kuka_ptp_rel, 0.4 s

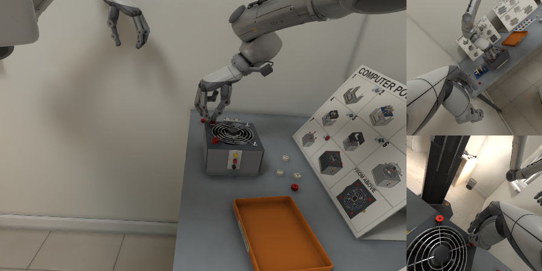R joints 69 39 -86 91 119 -60 -85, 531 -66 122, -3 3 -100, -70 72 5, 1, tips 17 43 133, 25 59 135, 7 61 135, -11 43 68. L joints 15 39 -4 133 65 -94 -9, 502 257 270, 0 0 -100, -56 83 0, 49, tips 13 -18 134, 25 -84 135, 6 -84 135, -11 -84 131. Torso joints 849. Base. Camera -1 -447 438, 69 52 -50, 63 -77 7

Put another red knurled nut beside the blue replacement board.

R: PTP_REL {A1 0.86, A2 0.79, A3 0.25, A4 1.17, A5 0.50, A6 -0.26, A7 0.76}
R: GRIP(3.0)
R: SET_thumb({thumb_x -0.2, thumb_y -1.0, thumb_z 0.7})
R: SET_index({index_x -0.4, index_y -0.3, index_z -0.1})
R: SET_middle({middle_x 0.0, middle_y -1.3, middle_z 0.8})
R: SET_ring({ring_x 0.1, ring_y -0.1, ring_z 0.1})
L: GRIP(49.4)
